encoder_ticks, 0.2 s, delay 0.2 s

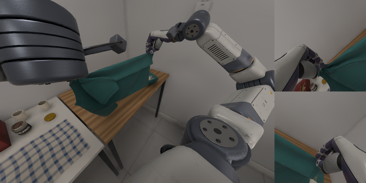R joints 83 102 -46 119 88 -59 22, 456 -445 372, 47 2 -88, 88 3 47, 0, tips 16 42 122, 21 57 125, 4 56 124, -12 52 122, -28 54 109. L joints 128 9 -84 115 66 -98 101, 442 -82 373, 47 -4 -88, -88 7 -47, 0, tips 13 -58 117, 21 -53 124, 2 -54 124, -12 -51 122, -28 -53 110. Torso joints 625. Base. Head -41 40. Camera 114 -56 526, 57 -50 -65, -66 -75 0
2993,3205,1520,3407,3049,1371,2301,0,16,42,122,21,57,125,4,56,124,-12,52,122,-28,54,109,3509,2150,1089,3361,2796,932,3193,0,13,-58,117,21,-53,124,2,-54,124,-12,-51,122,-28,-53,110,625,0,0,2048,1577,2505

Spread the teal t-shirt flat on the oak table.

2989,3224,1513,3418,3064,1369,2295,0,16,51,119,20,48,122,4,53,123,-12,53,122,-28,54,109,3502,2145,1093,3373,2809,923,3208,0,20,-75,105,20,-36,116,4,-46,120,-12,-52,122,-28,-54,110,625,0,0,2048,1577,2505
